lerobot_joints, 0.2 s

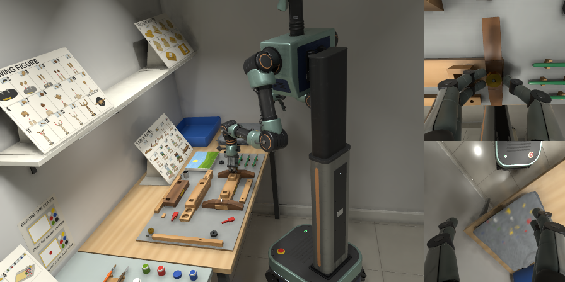R joints 5 0 107 0 -112 -90, 433 -238 162, 0 0 -100, 0 100 0, 126, tips 0 -75 146, 12 74 147, -12 74 147. L joints -26 11 117 10 -90 125, 276 276 64, 0 0 -100, 50 -87 0, 29, tips 0 23 146, 12 -22 146, -12 -23 146. Torso joints 874. Base. Camera -980 1276 992, 74 -52 -42, -62 -77 -15
{"right_j1.pos": 5.1, "right_j2.pos": 0.0, "right_j3.pos": 106.9, "right_j4.pos": -0.1, "right_j5.pos": -112.0, "right_j6.pos": -90.0, "right_grip.pos": 100, "right_thumb_x.pos": 0.0, "right_thumb_y.pos": -74.9, "right_thumb_z.pos": 145.6, "right_index_x.pos": 11.5, "right_index_y.pos": 73.6, "right_index_z.pos": 146.7, "right_middle_x.pos": -11.5, "right_middle_y.pos": 73.6, "right_middle_z.pos": 146.7, "left_j1.pos": -26.0, "left_j2.pos": 10.9, "left_j3.pos": 116.6, "left_j4.pos": 9.9, "left_j5.pos": -89.9, "left_j6.pos": 124.9, "left_grip.pos": 23, "left_thumb_x.pos": 0.0, "left_thumb_y.pos": 23.5, "left_thumb_z.pos": 145.6, "left_index_x.pos": 11.5, "left_index_y.pos": -22.4, "left_index_z.pos": 146.2, "left_middle_x.pos": -11.5, "left_middle_y.pos": -22.6, "left_middle_z.pos": 146.2, "t1.pos": 873.8, "forward.pos": 0.0, "left.pos": 0.0, "turn_left.pos": 0.0}

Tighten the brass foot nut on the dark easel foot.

{"right_j1.pos": 5.1, "right_j2.pos": 0.0, "right_j3.pos": 106.9, "right_j4.pos": 0.0, "right_j5.pos": -112.0, "right_j6.pos": -90.0, "right_grip.pos": 100, "right_thumb_x.pos": 0.0, "right_thumb_y.pos": -74.9, "right_thumb_z.pos": 145.6, "right_index_x.pos": 11.5, "right_index_y.pos": 73.6, "right_index_z.pos": 146.8, "right_middle_x.pos": -11.5, "right_middle_y.pos": 73.6, "right_middle_z.pos": 146.8, "left_j1.pos": -25.8, "left_j2.pos": 10.8, "left_j3.pos": 116.5, "left_j4.pos": 9.7, "left_j5.pos": -90.0, "left_j6.pos": 152.8, "left_grip.pos": 23, "left_thumb_x.pos": 0.0, "left_thumb_y.pos": 23.3, "left_thumb_z.pos": 145.6, "left_index_x.pos": 11.5, "left_index_y.pos": -22.5, "left_index_z.pos": 146.2, "left_middle_x.pos": -11.5, "left_middle_y.pos": -22.3, "left_middle_z.pos": 146.1, "t1.pos": 873.8, "forward.pos": -0.1, "left.pos": 0.0, "turn_left.pos": 0.0}
